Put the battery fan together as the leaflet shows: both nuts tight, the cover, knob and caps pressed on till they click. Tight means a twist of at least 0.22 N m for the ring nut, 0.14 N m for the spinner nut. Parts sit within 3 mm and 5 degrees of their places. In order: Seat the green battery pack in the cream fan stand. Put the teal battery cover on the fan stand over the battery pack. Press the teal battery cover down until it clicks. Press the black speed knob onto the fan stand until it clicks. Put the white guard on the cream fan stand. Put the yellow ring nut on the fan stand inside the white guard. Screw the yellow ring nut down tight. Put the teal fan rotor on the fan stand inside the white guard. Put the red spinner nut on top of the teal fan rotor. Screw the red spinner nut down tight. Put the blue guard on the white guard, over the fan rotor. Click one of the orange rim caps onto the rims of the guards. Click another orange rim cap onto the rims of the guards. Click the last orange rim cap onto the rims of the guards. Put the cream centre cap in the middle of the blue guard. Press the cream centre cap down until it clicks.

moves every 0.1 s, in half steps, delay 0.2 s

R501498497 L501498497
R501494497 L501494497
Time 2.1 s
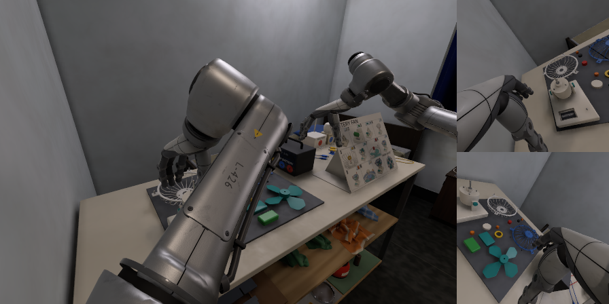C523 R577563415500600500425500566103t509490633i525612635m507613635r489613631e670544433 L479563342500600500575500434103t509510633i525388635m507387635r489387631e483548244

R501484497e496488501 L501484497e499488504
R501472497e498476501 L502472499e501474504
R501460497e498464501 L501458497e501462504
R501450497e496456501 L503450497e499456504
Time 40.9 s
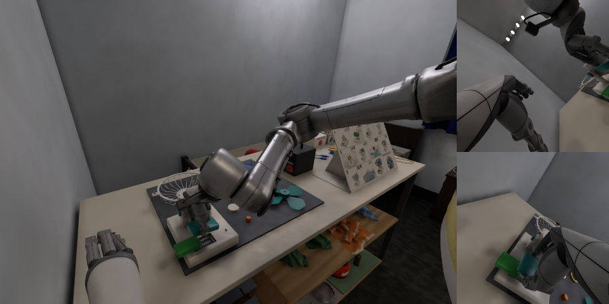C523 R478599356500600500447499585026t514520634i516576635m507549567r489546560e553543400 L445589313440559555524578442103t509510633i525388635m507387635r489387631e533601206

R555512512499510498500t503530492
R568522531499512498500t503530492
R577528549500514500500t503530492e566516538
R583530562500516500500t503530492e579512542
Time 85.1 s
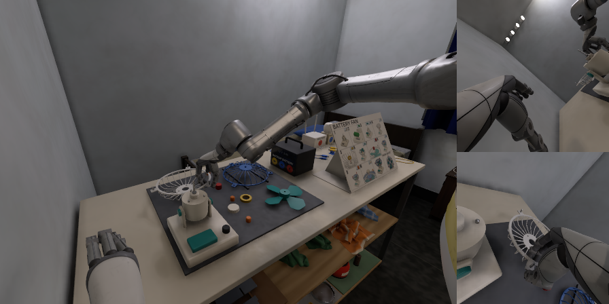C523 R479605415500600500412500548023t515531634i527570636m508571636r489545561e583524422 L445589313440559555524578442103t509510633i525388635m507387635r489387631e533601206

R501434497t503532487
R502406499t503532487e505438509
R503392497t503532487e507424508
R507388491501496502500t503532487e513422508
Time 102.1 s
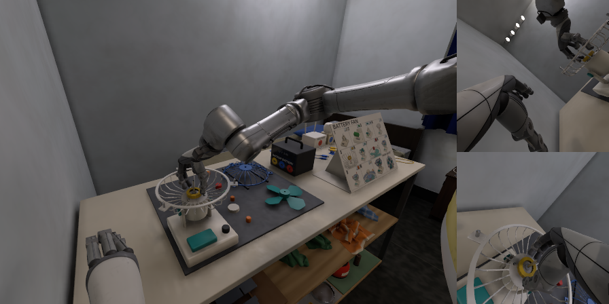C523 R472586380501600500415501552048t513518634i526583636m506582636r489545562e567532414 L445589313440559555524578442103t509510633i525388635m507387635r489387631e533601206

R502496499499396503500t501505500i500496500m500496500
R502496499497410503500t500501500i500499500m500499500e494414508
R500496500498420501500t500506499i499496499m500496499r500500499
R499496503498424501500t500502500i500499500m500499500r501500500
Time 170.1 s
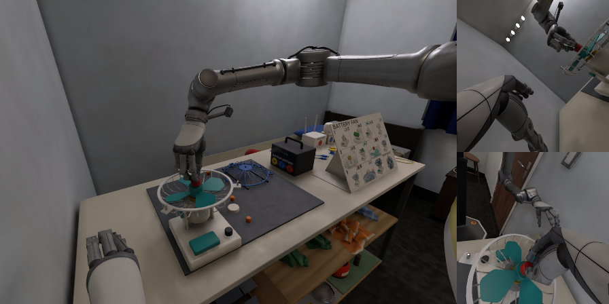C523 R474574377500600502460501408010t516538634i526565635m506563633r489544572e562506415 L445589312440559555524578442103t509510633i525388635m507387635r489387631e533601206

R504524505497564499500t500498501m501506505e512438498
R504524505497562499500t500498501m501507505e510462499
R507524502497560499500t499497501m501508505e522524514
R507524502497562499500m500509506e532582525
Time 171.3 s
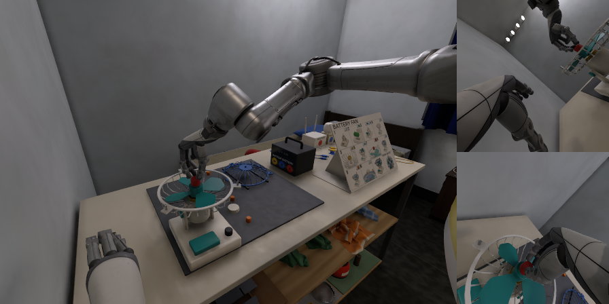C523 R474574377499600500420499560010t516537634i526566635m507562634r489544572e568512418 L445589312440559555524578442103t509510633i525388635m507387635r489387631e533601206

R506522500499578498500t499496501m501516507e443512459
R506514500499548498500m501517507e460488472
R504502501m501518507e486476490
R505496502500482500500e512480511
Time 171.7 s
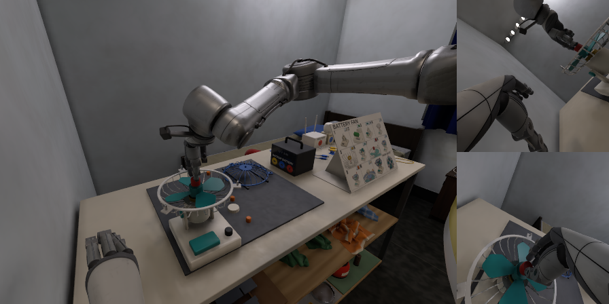C523 R474574377500600500472500596011t516536634i526566635m507562634r489544572e553514408 L445589312440559555524578442103t509510633i525388635m507387635r489387631e533601206

R505496502500448500500t500500501m500517506
R505496502500418500500t500502499m500497498
R504494499498400501500t501503499m499488495
R504496499498390501500m500488495
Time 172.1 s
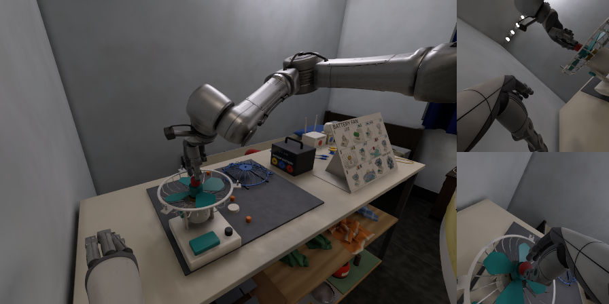C523 R474574378501600501453500588023t516533635i526566635m507579641r489544572e554509409 L445589313441559555524578442103t509510633i525388635m507387635r489387631e533601206

R504498499498388501500
R504500499498388501500
R502498499496388501500e547456519
R502498499497402503500
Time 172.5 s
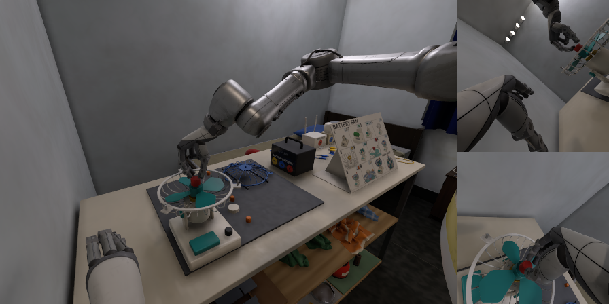C523 R475574377502600501404502528014t516536634i526566635m507566635r489544572e570506419 L445589313440559555524578442103t509510633i525388635m507387635r489387631e533601205

R500496500497418503500
R500498500498428501500
R498496501498432501500e479484488
R499496498498430501500e485556499
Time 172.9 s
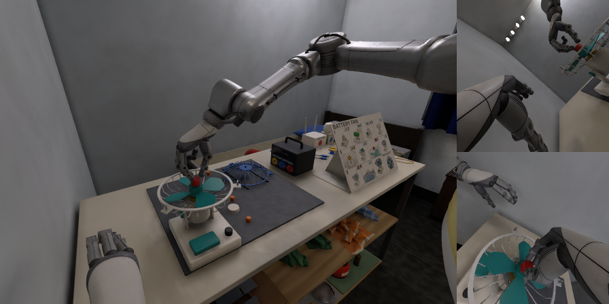C523 R475574377501600501411501455013t516536634i526566635m507565635r489544572e573492419 L445589313440559555524578442103t509510633i525388635m507387635r489387631e534600206

R503498497500428500500e480582498
R504498499499420498500
R503498497499404498500
R502498495499390498500
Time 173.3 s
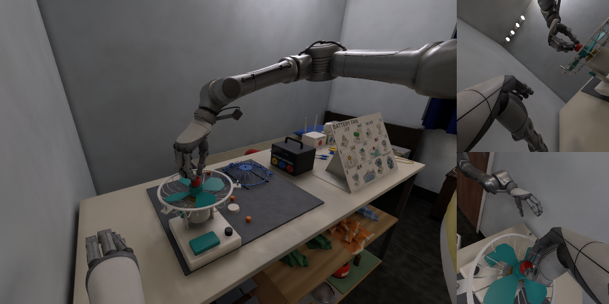C523 R475574378500600501440501420013t516536634i526566635m507565635r489544572e571501419 L445589313440559555524578442103t509510633i525388635m507387635r489387631e533601205

R502498495499388498500e396528435
R503498497499398498500 Le499500503
R504498499501412497500
R504498501503438497500e439496447
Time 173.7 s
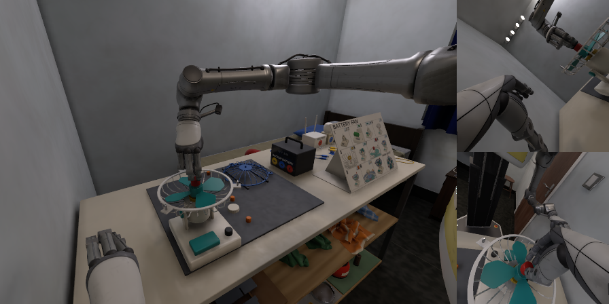C523 R475574377499600499513500401013t516536634i526566635m507566635r489544572e556511411 L445589313440559555524578442103t509510633i525388635m507387635r489387631e533602205

R504500501503470497500
R503496501
R503498501502500499500
hold
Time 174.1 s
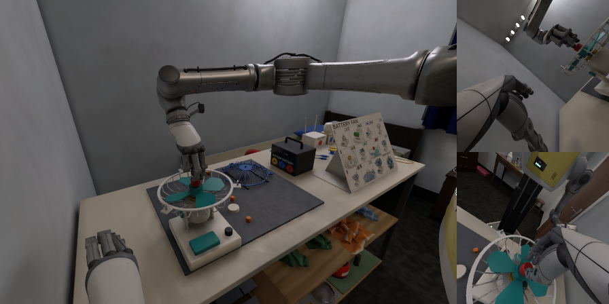C523 R475573377500600499548499412013t516536634i526566635m507566635r489544572e544510401 L445589312440559555524578442103t509510633i525388635m507387635r489387631e533602205

R504504501
R504514501
R502520499500518500500
R501522502500548500500e531510527
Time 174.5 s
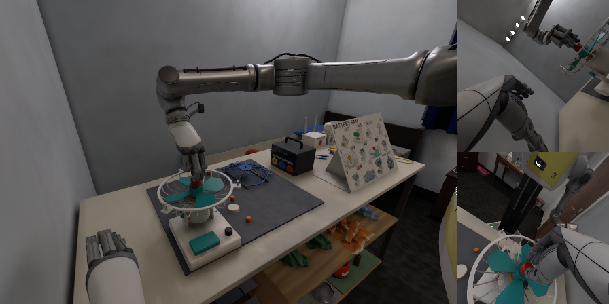C523 R475574377500600500548500412013t516536634i526566635m507565634r489544572e544511401 L445589312440559555524578442103t509510633i525388635m507387635r489387631e533602205

R501524504500576500500m499501502e560504549
R501524504500598500500m499501503e579498561
R501524504500610500500e590490562
R502524506498614501500t500500501m500503504e590476555
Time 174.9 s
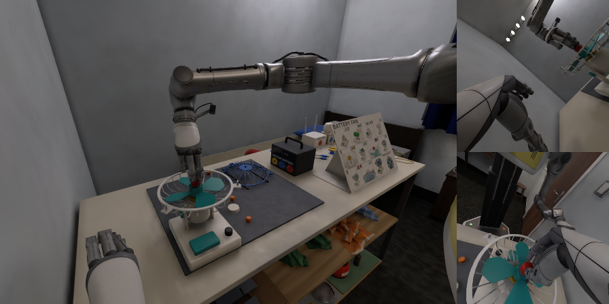C523 R474574377500600501500501400012t516536634i526566635m506563633r489544572e555509410 L445589312440559555524578442103t509510633i525388635m507387635r489387631e533601206

R504524505498602501500e568460537
R503522503498584501500m500506505e543448519
R503524503497572499500i499499500e523438505
R503524503497568499500t500498501m501507505e513450500
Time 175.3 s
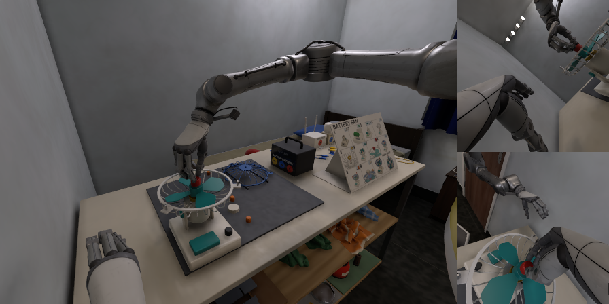C523 R474574377500600502438501421010t516537634i526566635m506562633r489544572e567502418 L445589312440559555524578442103t509510633i525388635m507387635r489387631e533601206

R507524502497566499500m501509505e523506511
R506524500497564499500e534578524
R507524502498566501500m501511505e529608522
R507524502498580501500t500498500m501512506e512604509
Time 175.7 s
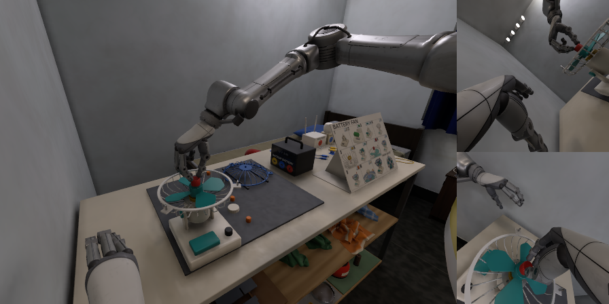C523 R474574377500600502408501460010t516537634i525565635m507561634r489544572e572492419 L445589312440559555524578442103t509510633i525388635m507387635r489387631e533601206

R506524500498598501500e490588495
R504524501498610501500t499496501m500512506e462566482
R503524501497612499500i501499500m500513506e438550469
R504524501497614499500e421542456
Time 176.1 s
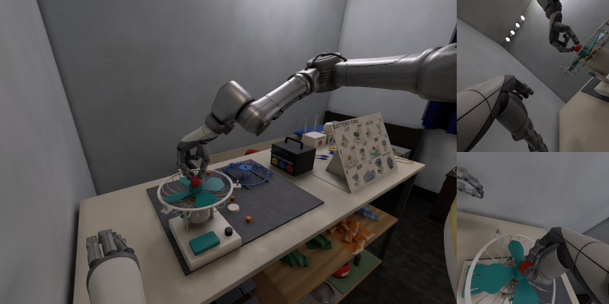C523 R474574377499600501402499521010t516537634i525565635m507562634r489544572e574509421 L445589312440559555524578442103t509510633i525388635m507387635r489387631e533601206

R504524501497614499500m500515507e414528448
R504524501499600498500t499496501e423520449
R504524501501580497500i499501500m501516507e438508456
R504514501499552498500m501517507e460504470
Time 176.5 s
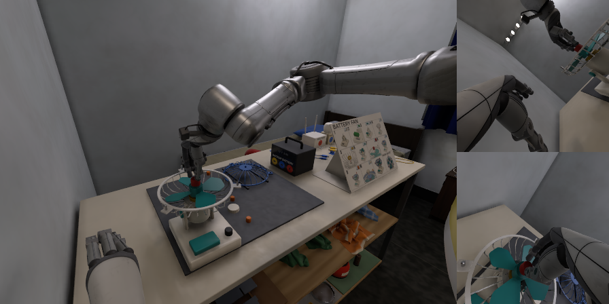C523 R474574377499600500448500586010t516537634i526564635m506562634r489544572e560515413 L445589312440559555524578442103t509510633i525388635m507387635r489387631e533601206

R504502501m501518507e485502488
R505498502500484500500m501518507e509492507
R505498502500450500500t500500499
R504494501500422500500t500502499m500494497
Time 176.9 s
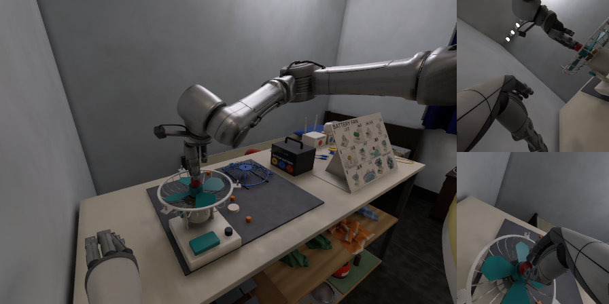C523 R474574377500600500475500597018t516534635i525565635m507571639r489544572e551515407 L445589313441559555524578442103t509510633i525388635m507387635r489387631e533601206

R504494499498402501500t501503499m499487495e572480549
R504496499498392501500m499488495 Le496504501
R502498499499388503500t500501500
R502496499499386503500
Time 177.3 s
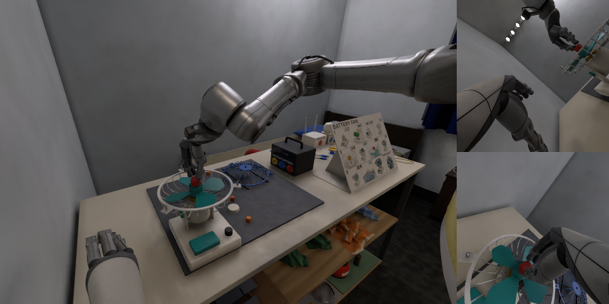C523 R474574377501600500424501566015t516535634i525565635m507569637r489544572e561511414 L445589313441559555524578442103t509510633i525388635m507387635r489387631e533601205

R504500501498388501500e550454521
R502498499496400501500
R500498500496416501500
R500498500498426501500
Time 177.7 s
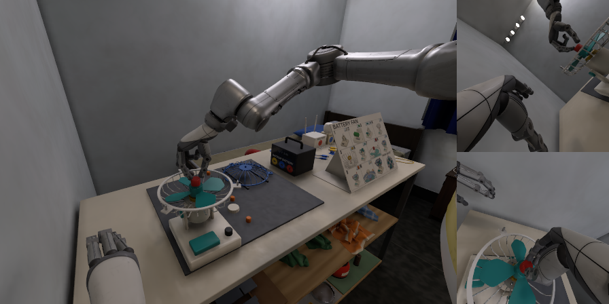C523 R475574377501600502401502490013t516536634i525566636m506565635r489544572e575504421 L445589313440559555524578442103t509510633i525388635m507387635r489387631e533601205

R500496500498430501500e477484489
R499496498498430501500e480544497
R501498497498428501500e478582497
R504500499499418498500
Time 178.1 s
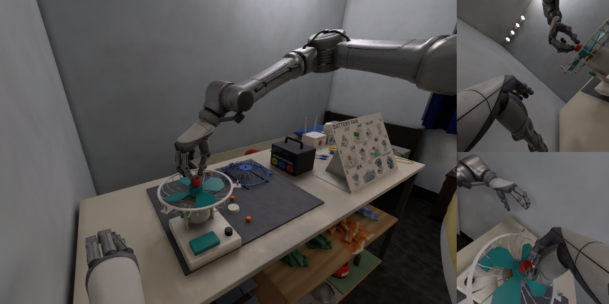C523 R474573377500600501425501434013t516536634i525566635m507565635r489544572e572497419 L445589313440559555524578442103t509510633i525388635m507387635r489387631e533601206

R503498497499404498500
R502498495499394498500
R502498495499388498500
R503498497501396497500e401510429
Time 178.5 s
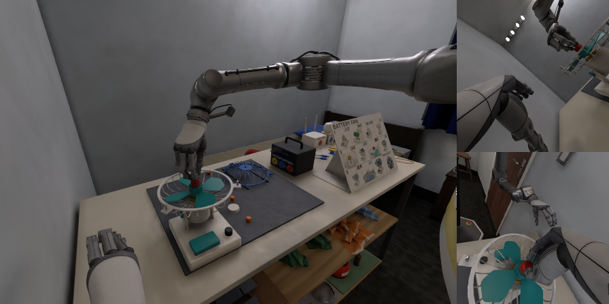C523 R474574377499600501473500404013t516536634i525566636m507565635r489544572e565508416 L445589313440559555524578442103t509510633i525388635m507387635r489387631e533602205

R504498499501412497500e415490433
R504498499501440497500
R504498501501470497500
R504498501
